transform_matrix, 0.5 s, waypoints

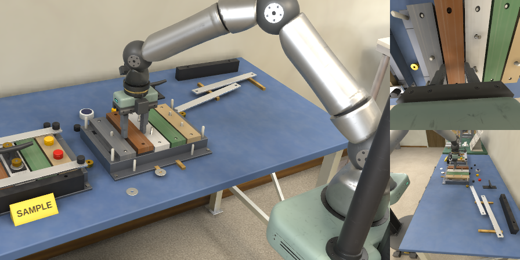R 536 346 851, 0 0 -100, -1 -100 0, 46. Base. Camera -492 926 1592, 68 -52 -52, -55 -83 11
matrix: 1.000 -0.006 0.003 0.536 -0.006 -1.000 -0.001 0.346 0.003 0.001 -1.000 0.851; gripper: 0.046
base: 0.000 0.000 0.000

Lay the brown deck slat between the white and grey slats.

matrix: 1.000 -0.006 0.005 0.536 -0.006 -1.000 -0.001 0.346 0.005 0.001 -1.000 0.847; gripper: 0.056
